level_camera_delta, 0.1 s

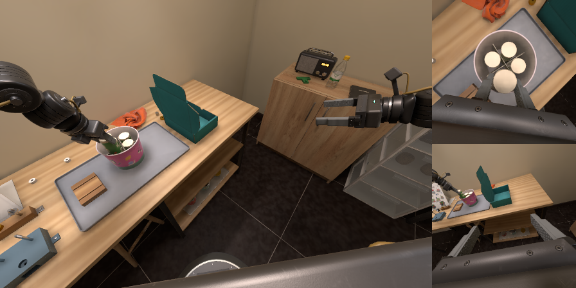R 334 306 398, -74 44 50, 59 8 80, 110. L -410 440 403, 3 93 36, 99 0 -10, 43. Base. Camera 618, 0 75 66, 100 0 0

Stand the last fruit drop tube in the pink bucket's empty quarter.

R500500500 L501546503500500500498 B500500500
